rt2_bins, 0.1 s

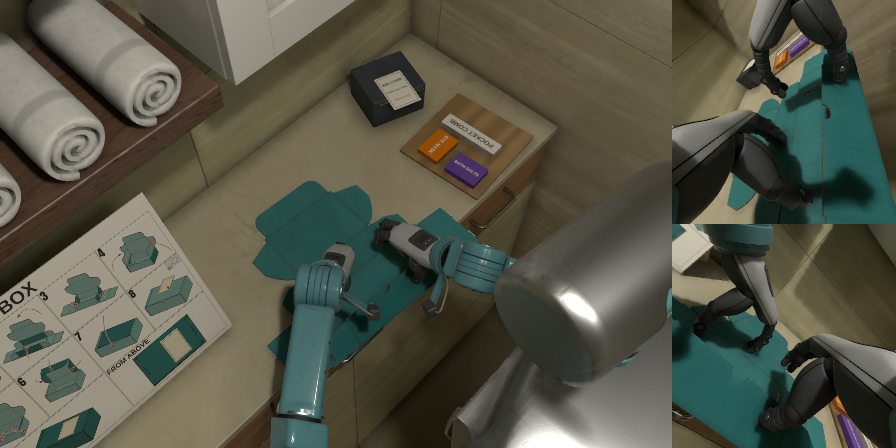R 422 -119 910, 26 -2 -96, 96 -8 26, 72, tips 13 3 124, 21 90 125, 4 90 125. L 472 -22 877, 5 2 -100, -57 82 -1, 77, tips 15 0 124, 21 -93 126, 4 -92 125. Base. Camera 30 366 2010, 40 -35 -84, -71 -71 -4

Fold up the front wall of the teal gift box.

0 130 128 125 128 130 128 99 128 128 128 128 128 128 128 128 128 128 128 128 128 128 128 88 128 128 128 128 128 128 128 128 128 128 128 128
